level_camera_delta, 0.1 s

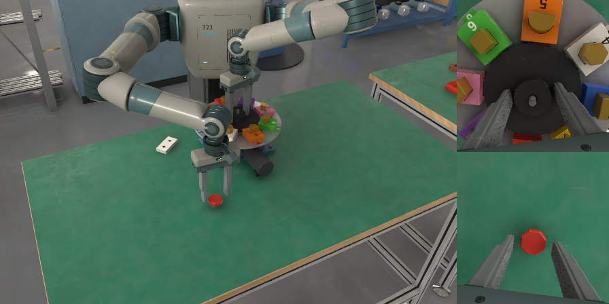R -20 848 892, 0 100 0, -92 0 -39, 59. L 49 764 1193, 0 100 0, -75 0 -66, 65. Base. Camera 1717, 1 61 79, 100 -2 0

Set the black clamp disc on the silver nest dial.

R499520500500500500500 L500494499500500500500
